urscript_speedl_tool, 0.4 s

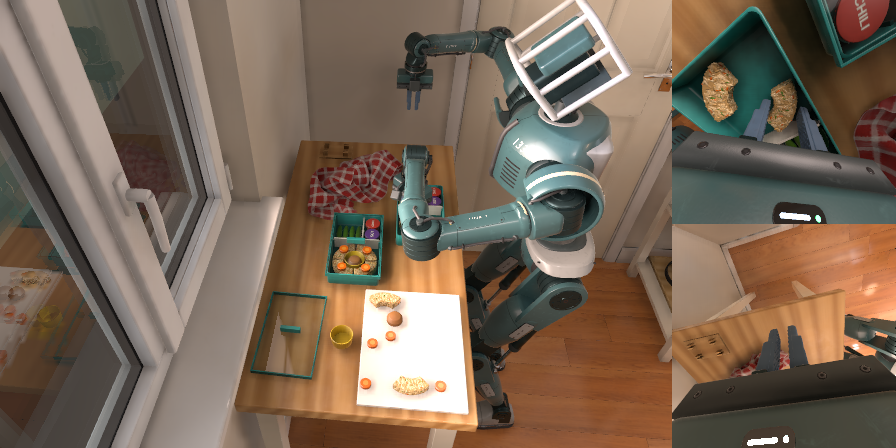R 225 945 1522, 1 100 0, 99 -1 -11, 13. L 185 1066 1132, 0 100 0, -62 0 78, 38. Base. Camera 1099, -2 70 72, 100 3 0

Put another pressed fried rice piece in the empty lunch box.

speedl(in_tool([0.000, 0.000, 0.000, 0.00, 0.00, 0.00]), a=5) # right
rq_move(226) # right
speedl(in_tool([0.063, -0.044, -0.112, 0.01, 0.01, 0.18]), a=5) # left
rq_move(149) # left
set_base([0.000, 0.000, 0.000])
